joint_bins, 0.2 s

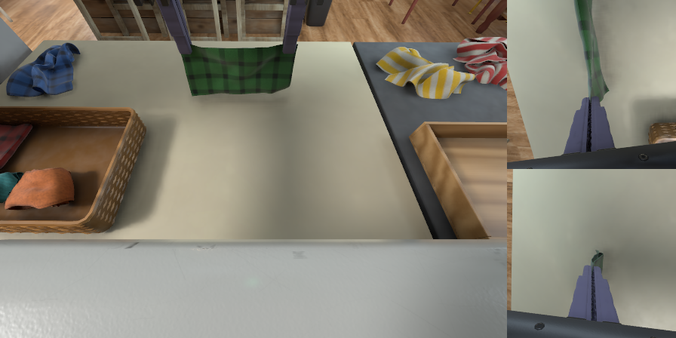R joints 123 15 -112 76 -67 79 -35, 561 -73 918, 23 0 -97, -97 1 -23, 2. L joints 118 27 -105 82 104 -84 -38, 561 140 917, 23 1 -97, -97 1 -23, 2. Torso joints 194. Base. Head 0 60. Camera 137 0 1146, 50 0 -87, 0 -100 0

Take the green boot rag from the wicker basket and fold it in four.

133 135 121 157 115 109 149 0 129 138 124 157 113 142 147 0 127 128 128 128 128 128
